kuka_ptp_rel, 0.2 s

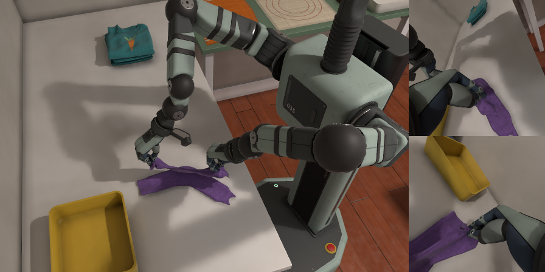R joints 123 32 51 114 57 19 -6, 526 -181 90, 0 0 -100, 99 -13 0, 0, tips 13 33 105, 19 42 106, 4 42 106, -11 38 103. L joints 129 11 53 127 19 11 -46, 357 -58 91, 1 0 -100, -40 92 -1, 0, tips 11 -41 102, 17 -34 102, 3 -41 106, -11 -39 102. Torso joints 669. Base. Camera 739 476 1001, -34 -55 -76, -85 53 0

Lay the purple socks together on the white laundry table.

R: PTP_REL {A1 -1.65, A2 -0.30, A3 -0.17, A4 -0.49, A5 -0.67, A6 1.39, A7 -0.16}
L: PTP_REL {A1 -1.58, A2 -0.37, A3 -0.91, A4 -0.27, A5 -0.60, A6 1.42, A7 -1.17}
